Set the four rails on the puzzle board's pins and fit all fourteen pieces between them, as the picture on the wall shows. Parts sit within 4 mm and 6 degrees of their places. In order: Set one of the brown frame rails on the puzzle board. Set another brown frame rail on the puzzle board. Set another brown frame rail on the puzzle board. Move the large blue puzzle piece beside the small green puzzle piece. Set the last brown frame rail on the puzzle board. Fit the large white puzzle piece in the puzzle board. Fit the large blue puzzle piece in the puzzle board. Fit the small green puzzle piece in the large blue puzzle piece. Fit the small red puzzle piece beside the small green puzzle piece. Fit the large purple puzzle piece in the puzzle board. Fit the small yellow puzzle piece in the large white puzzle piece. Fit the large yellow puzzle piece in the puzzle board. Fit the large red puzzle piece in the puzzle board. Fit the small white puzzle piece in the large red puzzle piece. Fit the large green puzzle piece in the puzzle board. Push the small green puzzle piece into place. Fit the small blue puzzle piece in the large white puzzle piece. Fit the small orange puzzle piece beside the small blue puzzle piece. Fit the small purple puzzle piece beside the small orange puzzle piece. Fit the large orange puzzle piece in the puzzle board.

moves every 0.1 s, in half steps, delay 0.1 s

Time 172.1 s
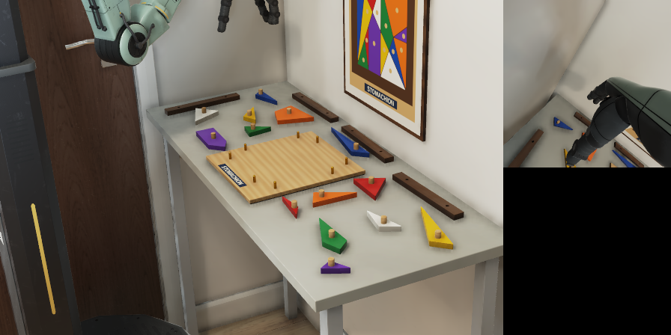C526 R486652788500600500588500547115t519487648i527625649m505626650r484626645e417638710

hold
E500490
E500465
E500434
E500411
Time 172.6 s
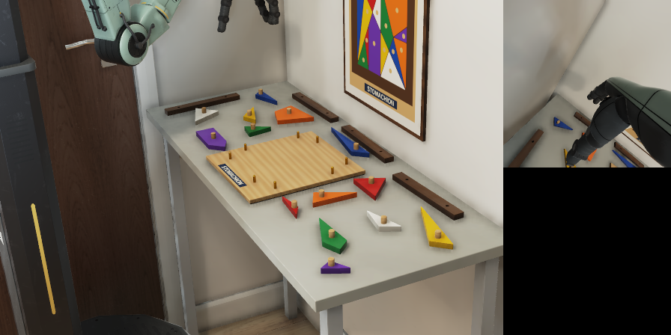C526 R486652788500600500588500547115t519487648i527625649m505626650r484626645e417638710

E500408
E500426
E500456
hold
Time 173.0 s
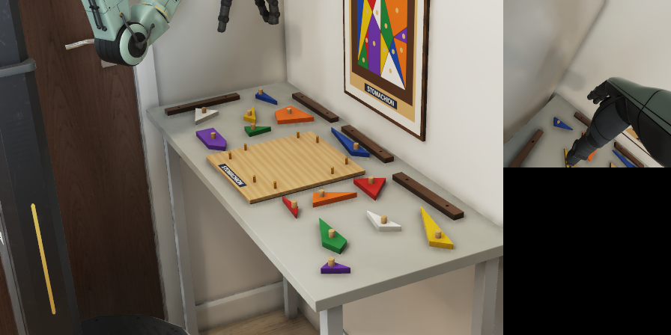C526 R486652788500600500588500547115t519487648i527625649m505626650r484626645e417638710

hold
hold
hold
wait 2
R502500494
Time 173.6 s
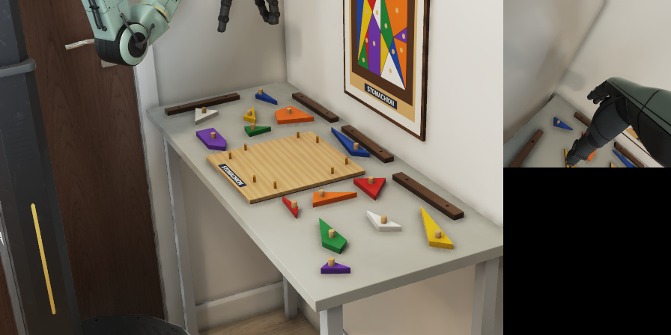C526 R486652788500600500588500547115t519487648i527625649m505626650r484626645e417638710

R506500490
R508500486
R508500482
R506500486
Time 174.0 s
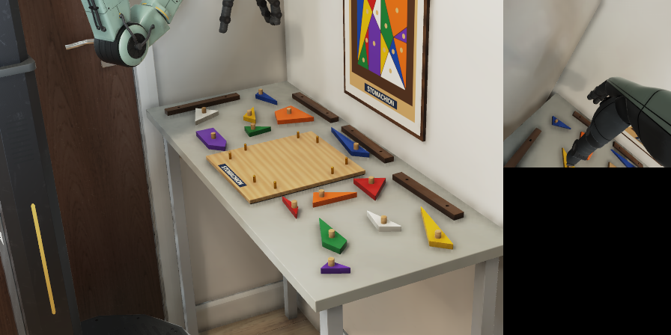C526 R487652785500600500588500548115t519487648i527625649m505626650r484626645e417638709

R504500490
hold
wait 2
Rt506503501i500503499m500501500
Rt540528502i502515493m500510499r500504499
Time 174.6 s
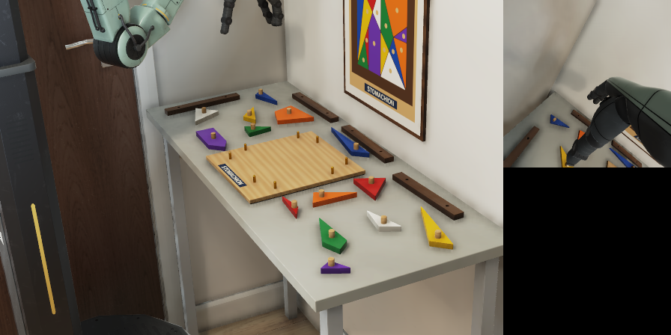C526 R488652784500600500588500547115t519487648i527625649m505626650r484626645e417639707

Rt568564487i504533481m500527494r498516495
Rt565595463i506540472m500544483r496531486
Rt522606444i506534473m501540480r495538477
Rt486579453m501525484r496525482
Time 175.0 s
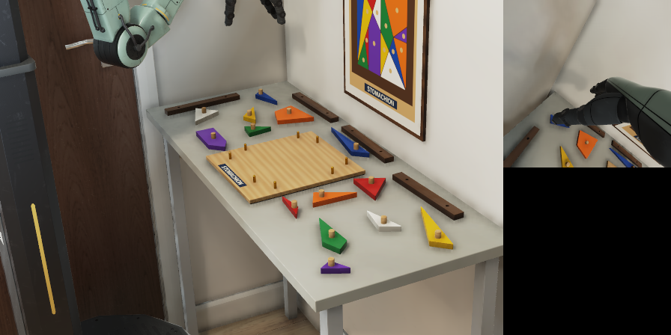C526 R488652784500600500588500547091t586543637i531652635m505652644r482642641e417639707

Rm501513489r498513489
Rt486512495i500500499m500504496
Rt493498506i501495504m500473516r500490508
Rt490487515i502481516m500404518r503438524
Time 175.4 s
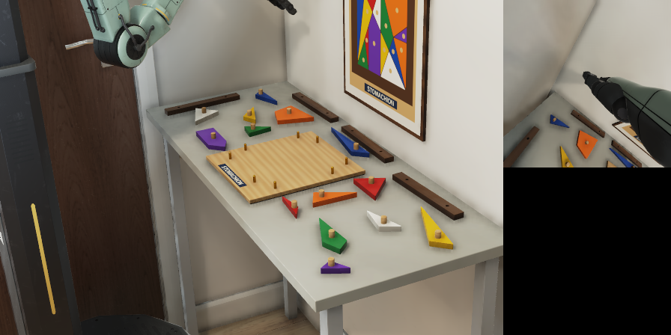C526 R488652784500600500588500547035t574620592i534668621m506679626r478669622e417639708

Rt480480519i503473519m501374472r507387496
Rt474479514i503478514m501402437r508393447
Rt476487507i502488506r506437430
Rt487492502i501497501r502485453
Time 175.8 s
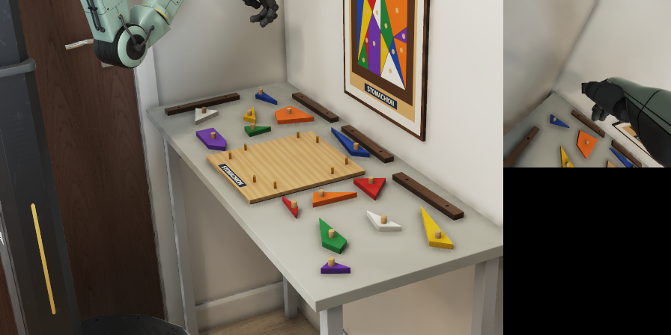C526 R488652784500600500588500547000t554602611i537638644m507553611r485559623e417639708

Ri500500499m500499492
Rt500499499i500501499m500501493r500501493
R498504500500496500500t500498500i500501499
R494510498500486500500t501499500i500503498r500501496
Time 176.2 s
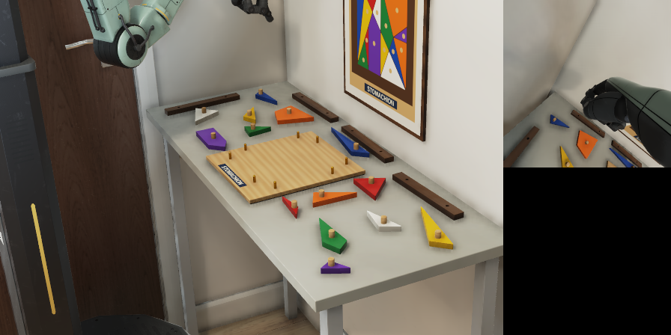C526 R488652784500600500588500547000t541594613i537629648m507547581r487544575e417639707

R484524494498470500500t500499500i500503498
R474540488496452498500i501505497
R468550486496438498500
R466554486496432500500i501505497
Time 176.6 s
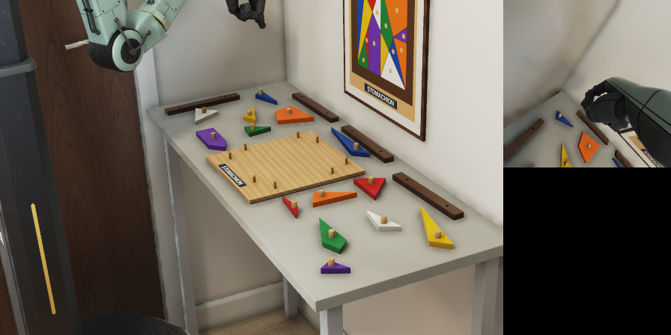C526 R485658782501600498575501566000t542593613i536627648m507548577r487545571e414640703

R464556488496432502500
R464556488496432502500
R464558486496430502500
R462562484494428504500
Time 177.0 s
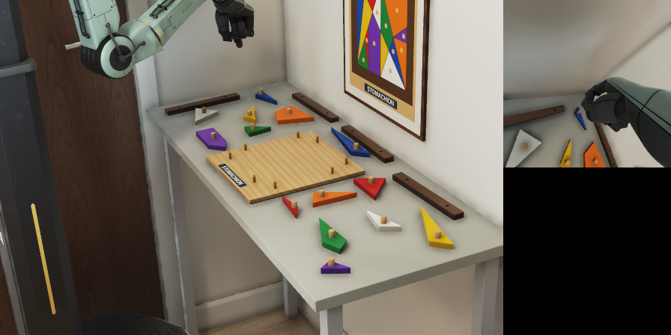C526 R477670779503600495531504595000t542593613i536627648m507548577r487545571e411641697

R462566486494428504500
R466570488494432504500
R468572488494438504500
R476556492496454504500
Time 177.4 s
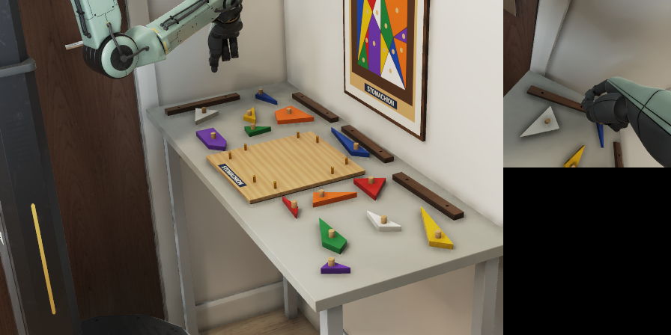C526 R469685776504600492478508597000t542593613i536627648m507548577r487545571e413640698

R486536494498474502500
R494516496498488502500
R498504498
R500500500500500500500
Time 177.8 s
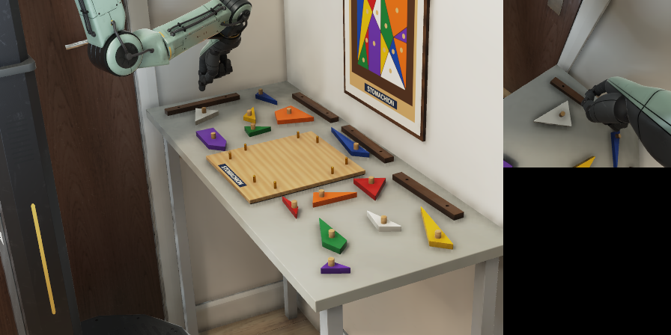C526 R465694774505599491455510589000t542593613i536627648m507548577r487545571e415640700

hold
R500502504
R494516516
R488530526
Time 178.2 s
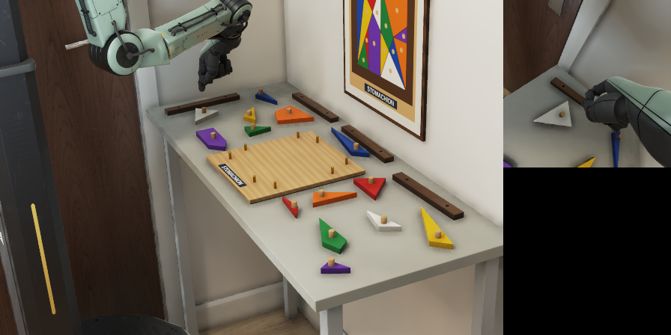C526 R465694775505599491455510589000t542593613i536627648m507548577r487545571e415640700

R490532520
R496528508
R500526500502500500500
R500524498
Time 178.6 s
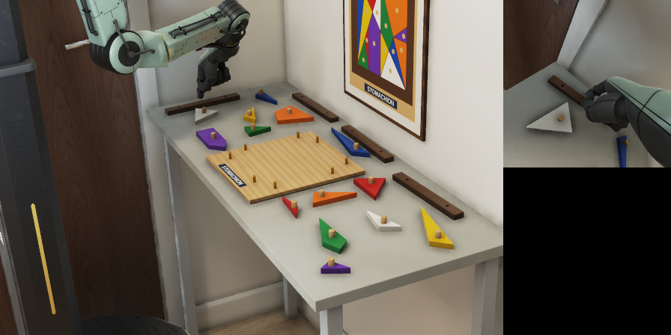C526 R463701779504599491455510589000t542593613i536627648m507548577r487545571e416640701

R500516500i500504498
R500508498
R502502494
R506500486
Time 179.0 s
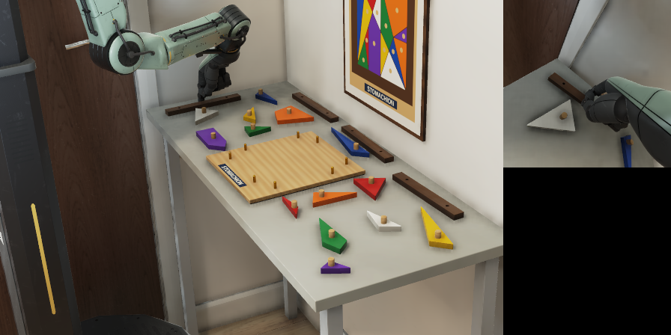C526 R463704778504600491455510589000t542593613i536627648m507548577r487545571e416640701

R514500474i501505497
R518500464i501505496
R514500470
R510500482i501504497
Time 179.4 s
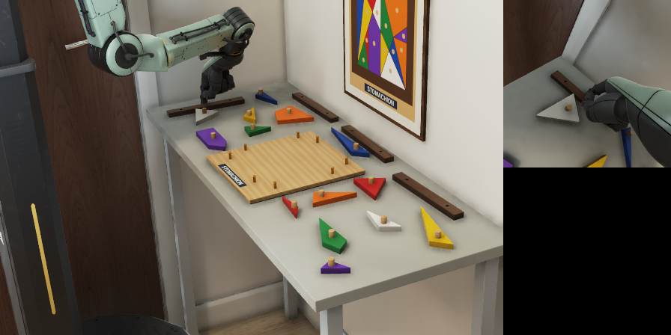C526 R466704773504600492455509589000t542593613i536629648m507548577r487545571e415640699

R504492494i500501499
R500482502
R498464504
R498452502
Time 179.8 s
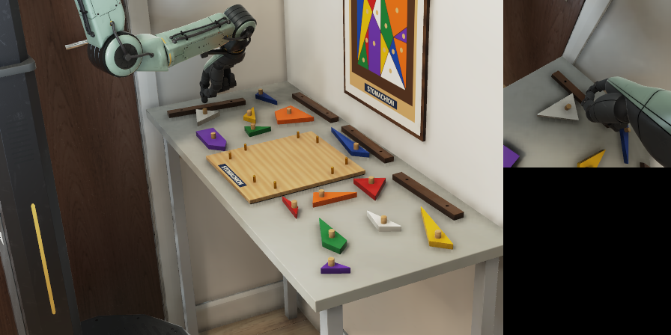C526 R467702771504600492455509589000t542593613i537632645m507548577r487545571e415640699

R500466500
hold
hold
hold
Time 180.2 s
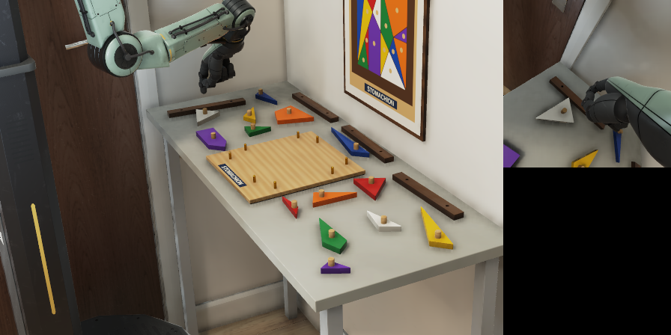C526 R467696771504600492455510589000t542593613i537632645m507548577r487545571e415640699

hold
Rt499492510i499499501m500499505
Rt496467528i497497502m500501527r500500501
Rt490435537i495492505m500531562r500501504
Rt483415527i495493503m501569565r500502507
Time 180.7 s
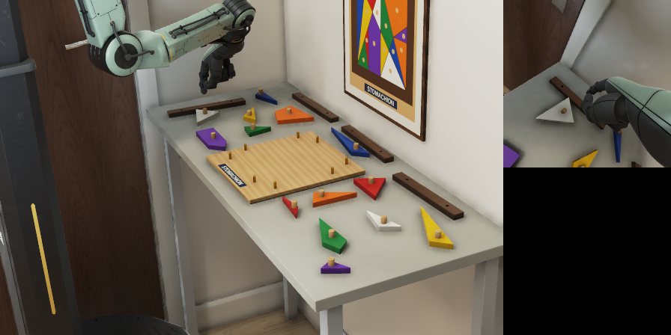C526 R467696771504600491455510589000t541585624i536631646m507546585r487545571e415640699

Rt483425509i497496502m501567544r500503507
Rt487454498m501545513r500502505
Rt493478496m501523500
Rt497491497
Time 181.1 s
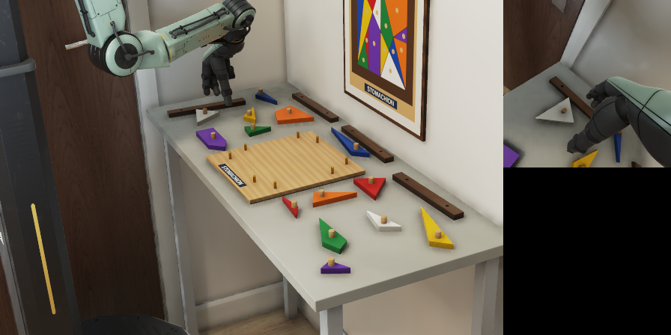C526 R467696771504600491455510589104t523496650i531625649m508613650r487548579e415640699

hold
Rt500502501i500495501m500497500
R498500502t500507502i500492501m500492500
R496500504502502500500t500510501i500489500m500489500
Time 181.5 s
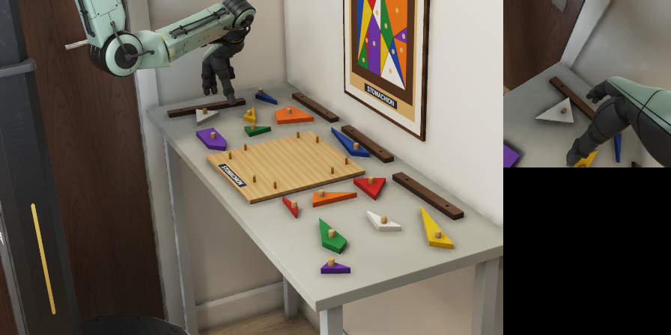C526 R467696771504600491455510589115t520488647i531624649m508625650r487548580e415640699

R494500504t500510500i500490500m500489500
R494500504502502500500t500508500i500490500m500489500
R496500504t500506499i500490500m500489500
R494502506502502502500t500504498i500489500m500488500
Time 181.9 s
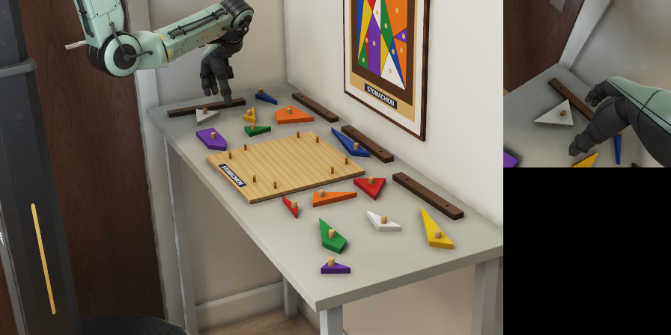C526 R466696772504600493456508589091t520501650i531611650m508611650r487548580e414640698

R492502508502504502500t500506499i500489500m500488500
R490502510502506502500t500509500i500489500m500488500
R488500512504506500500t500510500i500489500m500489500
R486500514504506500500t500511500i500489500m500490500
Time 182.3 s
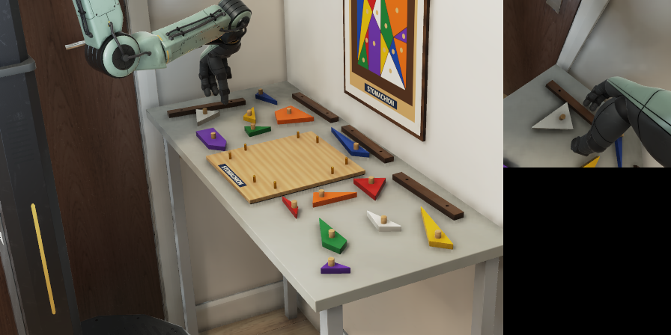C526 R464696774503600494459507591070t520507648i531597650m508596650r487548580e414640698

R486502514504506502500t500511500i500495500m500495500
R486502514504506502500t500511500i500496500m500496500
R488502512504506502500t500501500m500499500
R490502512504504502500t500508499i499493499m500494499r500500498
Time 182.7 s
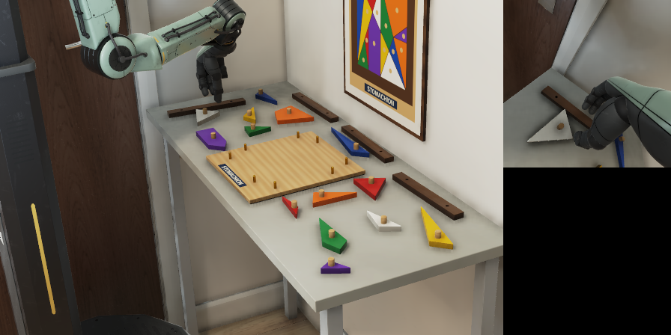C526 R461696777502600496463504593048t520520649i531588650m508587650r487548580e411641697

R492500508504502502500t499500500i500499500m500499500r500500501
R494500506502502500500t500504500i500501500r500500501
R496500504502502500500t500505500i500499500m500499500r500501500
R496500504502502500500t501513498i499495499m500495499r500500496
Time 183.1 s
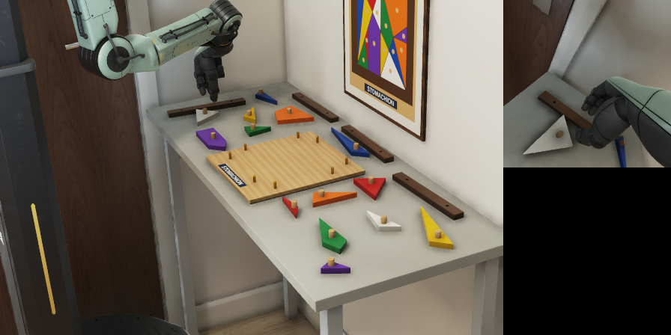C526 R459697779501600499465501594041t520524648i530584650m508584649r487548579e410641696

R496500504502502502500t500501500i500501500m500501500r500501500
R496500504502502502500r500500501
R498500504
hold
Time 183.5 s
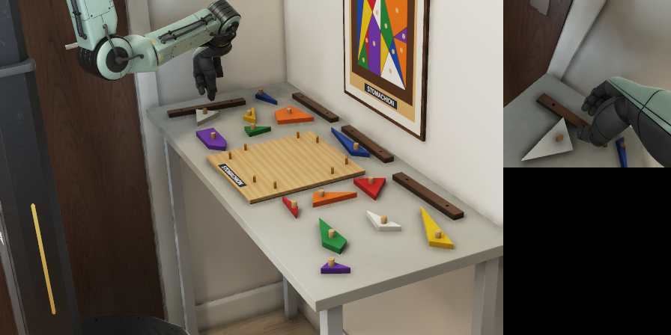C526 R458697780500600500467500594036t520529648i530584650m508584649r487549579e410641696

hold
hold
R500502500t500503500i500497500m500497500
R500508500i500499500m500499500
R498510500t501510498i500496499m500496499r500500498
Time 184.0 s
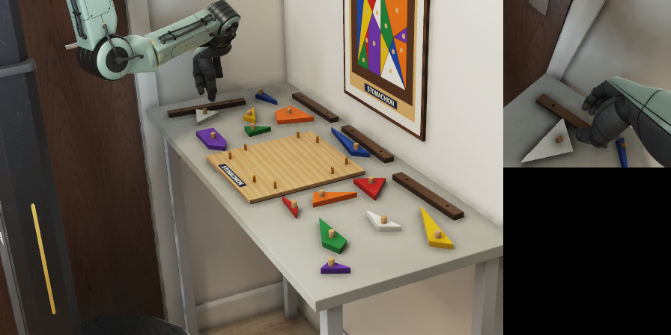C526 R458697781500600500467500594038t520527648i531585650m508584650r487549579e410641696

R498510500t500501500i500499500m500499500r500499500
R500512500t500502500i500499500m500499500
R500512502t499496501i500502501m500501501r500500501
R500510502i500501500
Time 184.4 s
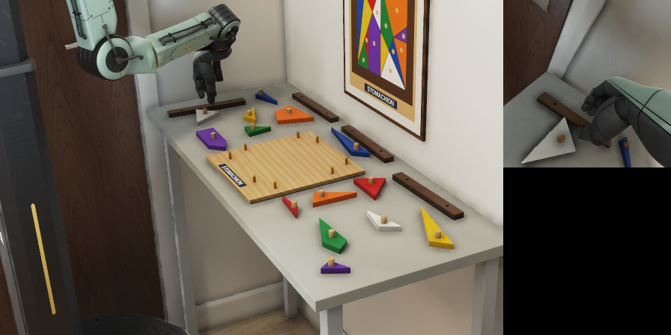C526 R458700781500600500467500594033t520531648i531583650m508583649r487548579e410641696

R500508500t500505499i500498499m500497499r500501499
R500508500t500500501i500498500m500499500r500500501
R500510500t500503500m500498500r500500499
R500510500t500506499i500497500m500497500r500500497
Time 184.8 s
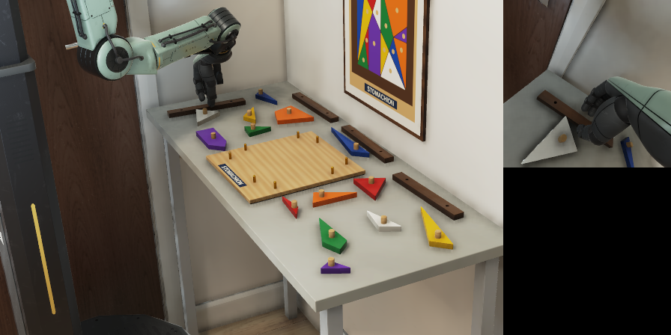C526 R458702781500600500467500594031t520532648i531582649m508582649r487549579e410641696

R500510500t500498500i500500501m500501500r500500501
R500510500i500501500m500501500r500500502
R500510500i500501500
R500508500
